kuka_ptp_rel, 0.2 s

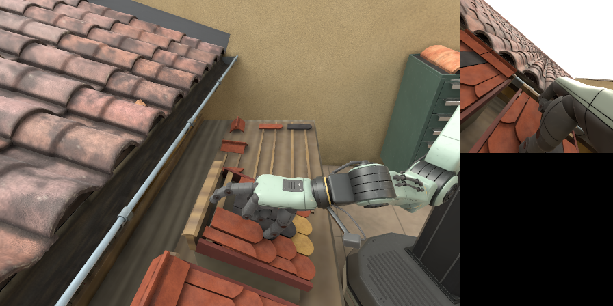R joints -21 28 96 -46 -65 36, 796 117 1022, 54 -25 -81, 76 -28 59, 83, tips 19 -2 149, 27 50 76, 5 149 145, -13 45 71. Torso joints 604. Base. Camera 862 491 1468, -10 -83 -55, -98 18 -10

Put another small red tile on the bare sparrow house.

PTP_REL {A1 -0.17, A2 -0.58, A3 -0.29, A4 -2.23, A5 2.30, A6 1.53}
GRIP(74.3)
SET_thumb({thumb_x 0.8, thumb_y 2.7, thumb_z 0.5})
